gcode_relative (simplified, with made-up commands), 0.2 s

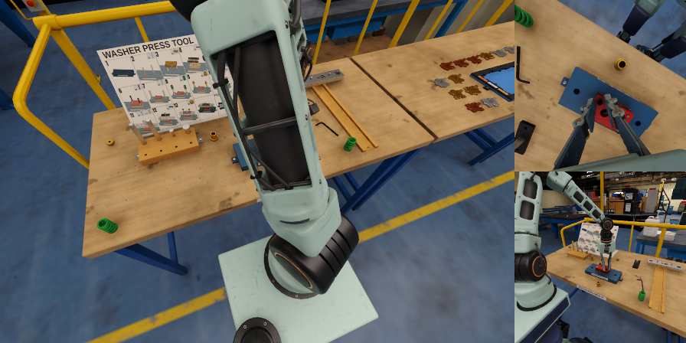R 407 -133 86, 1 -1 -100, -70 72 -2, 22. Base. Camera -15 111 626, 50 -18 -85, -34 -94 0

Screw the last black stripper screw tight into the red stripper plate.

G91 G1 X-0.1 Y-0.2 Z-0.3 A-0.2 B0.1 C21.0 S22.0
